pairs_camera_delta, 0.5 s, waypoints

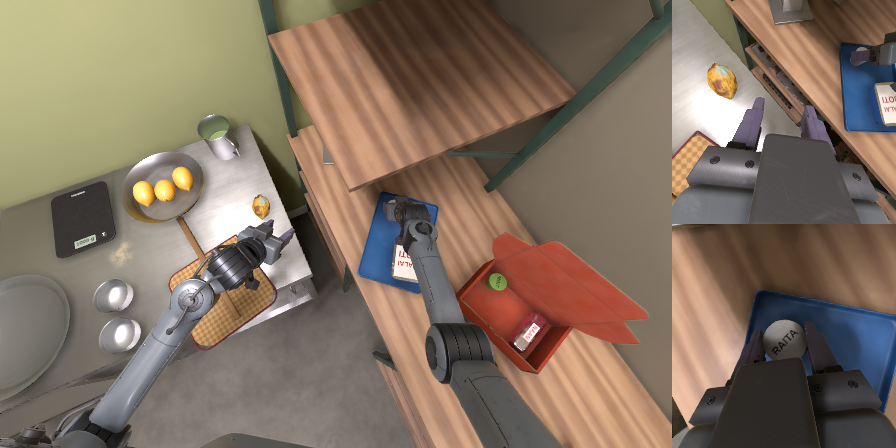R 200 -60 973, -4 -20 98, 100 -8 3, 53. L -147 16 743, 29 -34 89, 91 38 -15, 50. Base. Camera 929, 0 -36 -93

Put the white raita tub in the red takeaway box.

R: position x=+24 y=+10 z=-73 rotation rx=+0.1 ry=+2.1 rz=+5.3 grip=-3 | L: position x=+0 y=+0 z=+0 | base forward=+0 left=+0 turn_left=+0.0
